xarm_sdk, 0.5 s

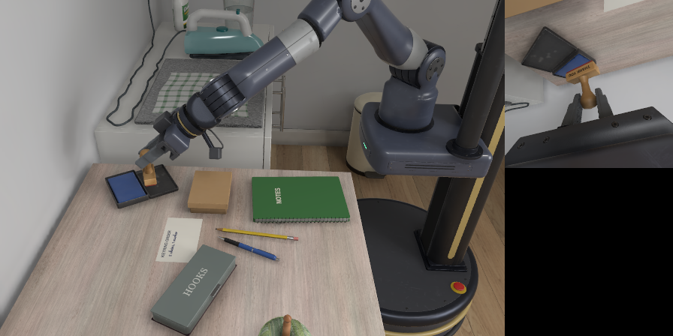R 708 365 868, 76 5 -65, -6 100 0, 26. Camera 445 1165 1434, 3 -81 -59, -100 -5 1
arm.set_servo_cartesian([708.0, 364.6, 867.8, 179.9, 49.7, -176.7])
arm.set_gripper_position(203)

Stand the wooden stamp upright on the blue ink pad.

arm.set_servo_cartesian([775.7, 334.3, 842.5, 179.8, 50.0, -174.7])
arm.set_gripper_position(1)
